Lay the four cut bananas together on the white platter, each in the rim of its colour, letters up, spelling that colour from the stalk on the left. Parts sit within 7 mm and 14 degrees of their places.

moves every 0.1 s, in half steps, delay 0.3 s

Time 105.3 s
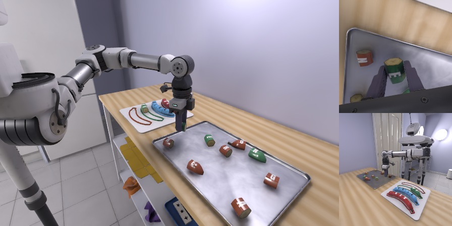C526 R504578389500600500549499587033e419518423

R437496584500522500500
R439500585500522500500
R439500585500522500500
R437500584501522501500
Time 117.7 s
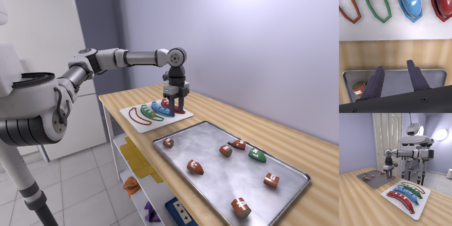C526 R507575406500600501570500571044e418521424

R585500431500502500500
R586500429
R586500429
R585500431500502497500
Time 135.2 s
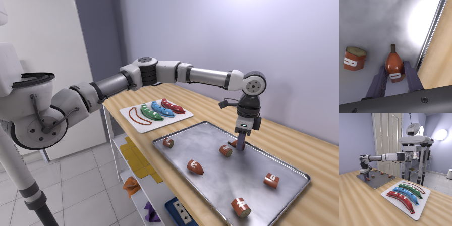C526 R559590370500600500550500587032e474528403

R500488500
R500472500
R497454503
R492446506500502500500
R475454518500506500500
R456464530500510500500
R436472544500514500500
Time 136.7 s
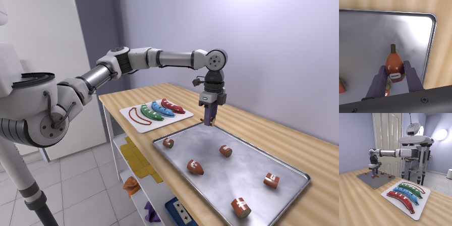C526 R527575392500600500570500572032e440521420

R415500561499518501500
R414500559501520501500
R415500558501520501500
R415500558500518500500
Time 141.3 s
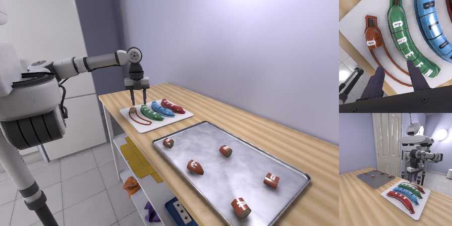C526 R461575435500600500598500520044e374530416

R580500427499492499500
R579502428500494500500
R580502430500494500500
R582500428500492500500
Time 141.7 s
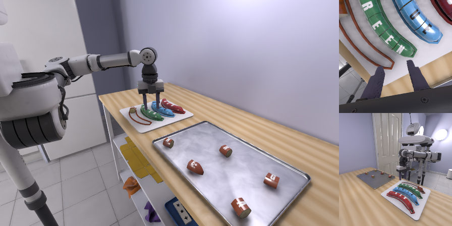C526 R479575420500600500597500526044e389528421

R582500428499492499500
R580500430499494499500
R580500430500494500500
R580500427501492499500
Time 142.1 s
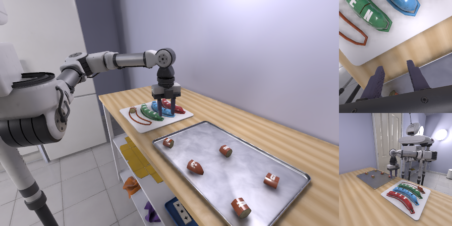C526 R496575404499600500595501531044e408524424

R580500427500492497500
R580500430499492499500
R580500430500492500500
R579502428500494500500
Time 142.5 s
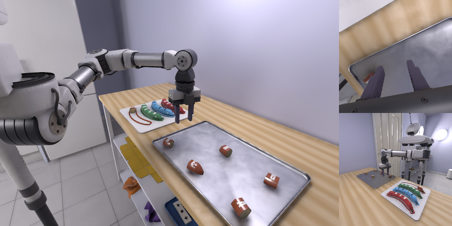C526 R513575388500600500593500536044e429521423

R576504431501494499500
R572510436501494499500
R564516445499494499500
R553520454499494499500
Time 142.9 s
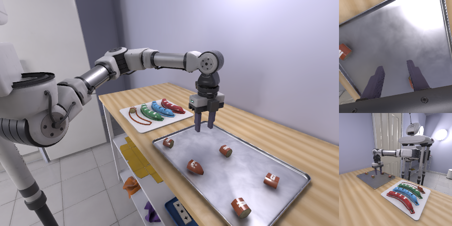C526 R530576373499600500591501541044e450520416

R538520467
R523514478
R511508491
hold
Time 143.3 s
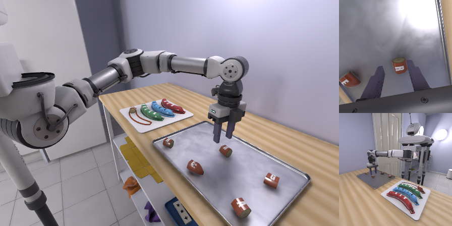C526 R541579363499600500589501545044e464522409

R500500500
hold
R500502500
R500518500
R501536501
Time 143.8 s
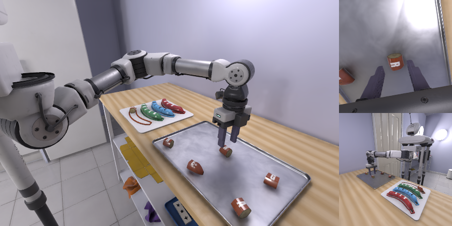C526 R543580362500600500589500545044e465522409

R501544501
R500542500500500500488
R500528500
R500512500
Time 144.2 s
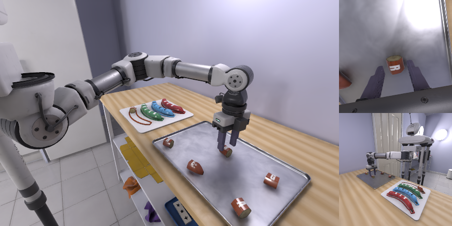C526 R543587362500600500589500545044e466525409

hold
hold
hold
hold
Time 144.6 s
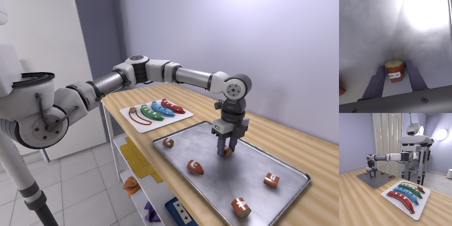C526 R543590362500600500589500545033e466527409

hold
R500486500
R500470500
R497456503
R493448507
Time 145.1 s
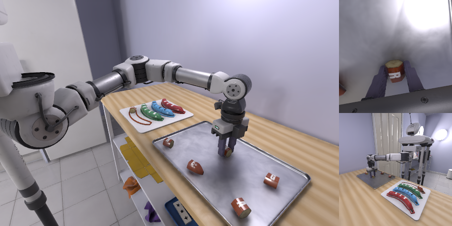C526 R543590362500600500589500545033e466527409

R476454521
R455464538
R435472554500502500500
R422478565500504500500
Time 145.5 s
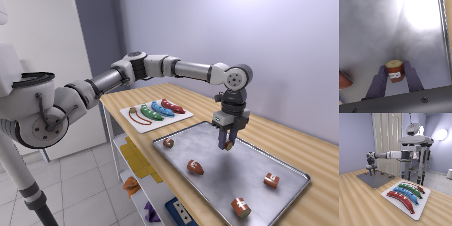C526 R542581363500600500589500545033e462522410

R415488569
R414496571500504500500
R414500571
R414500571500504503500
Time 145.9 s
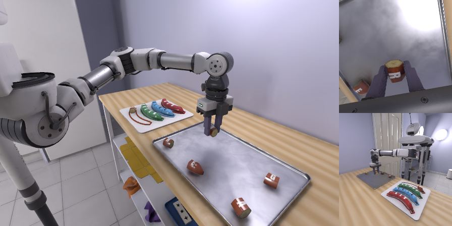C526 R527575375500600500590500543033e444519418

R414500571
R414500571500502500500
R413500572500504500500
R413500572
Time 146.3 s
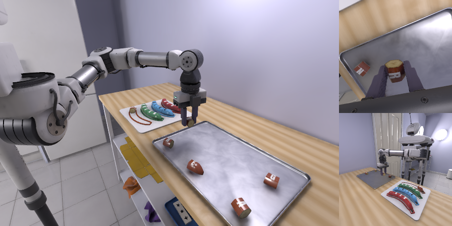C526 R509575390500600500591500541033e422521423

R414500571
R414500571499504501500e404522486
R413500572e409524482
R413500572501504501500
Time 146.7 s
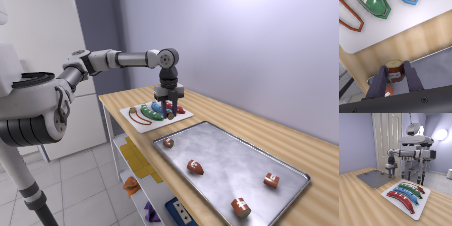C526 R490575406501600500592499539033e399524423

R414500571
R414500571500502500500
R418504569500502500500
R422508565501504501500
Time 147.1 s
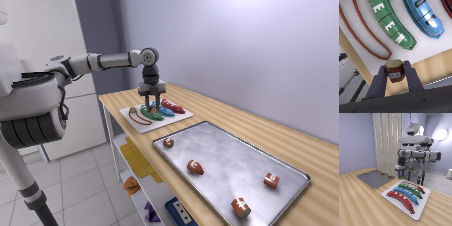C526 R472575421500600500593500536033e379528418

R432514557
R444518547499502501500
R461516534
R476512521
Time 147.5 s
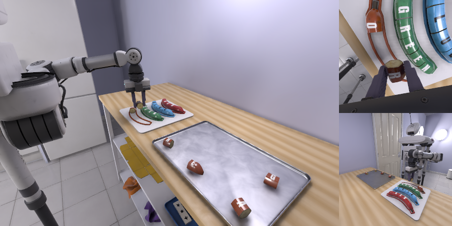C526 R455576436500600500594500534033e367532412

R488508510
hold
R500500500
hold
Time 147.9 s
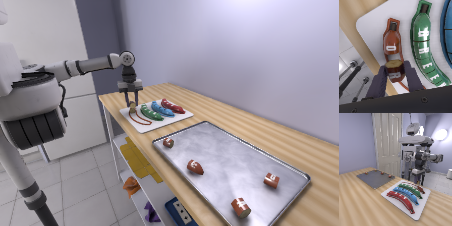C526 R447579442500600500594500534033e363534410

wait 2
R501514499
R500528500
R499536501500502500500
R499536501
